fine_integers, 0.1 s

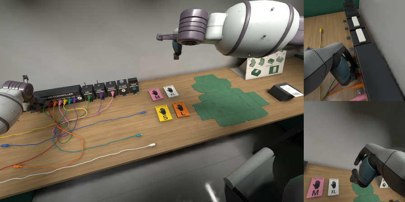R 659 -421 370, 29 -19 -94, 77 -53 35, 6, tips 24 40 133, 26 78 136, 9 54 93. L 977 367 36, 33 -39 -86, -12 -92 37, 0, tips 21 -44 133, 27 -70 136, 9 -56 78. Base. Head -27 47. Camera 177 -37 655, 61 -31 -73, -45 -89 0
65888,-42076,37017,24922,13161,2421,589,2413,3962,13314,2635,7759,13589,883,5423,9265,97706,36736,3574,27011,-753,4906,0,2134,-4430,13276,2704,-7007,13600,894,-5604,7819,0,0,0,-4705,8208

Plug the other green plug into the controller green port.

66144,-42036,36869,24929,13170,2388,579,2345,3942,13318,2638,7746,13581,884,5427,9280,97736,36827,3474,27000,-781,4841,0,2188,-4375,13277,2709,-7003,13601,896,-5548,7836,29,3,-3,-4696,8206
